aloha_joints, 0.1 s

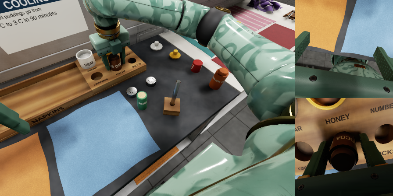R joints 97 33 -73 91 121 -123 98, 594 -166 55, 9 0 -100, 1 -100 0, 53. L joints 138 41 -94 126 155 -109 120, 389 138 181, 0 0 -100, 0 -100 0, 110. Torso joints 184. Base. Head -34 54. Camera 199 -41 385, 48 -33 -81, -57 -82 0
[2.413, 0.709, -1.634, 2.201, 2.708, -1.908, 2.093, 1.00, 1.698, 0.570, -1.279, 1.589, 2.107, -2.140, 1.704, 0.48, 0.184, 0.000, 0.000, 0.000, -0.601, 0.949]

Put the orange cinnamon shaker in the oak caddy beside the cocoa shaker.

[2.413, 0.709, -1.633, 2.202, 2.708, -1.908, 2.094, 1.00, 1.730, 0.568, -1.286, 1.582, 2.142, -2.156, 1.715, 0.48, 0.184, 0.000, 0.000, 0.000, -0.601, 0.948]
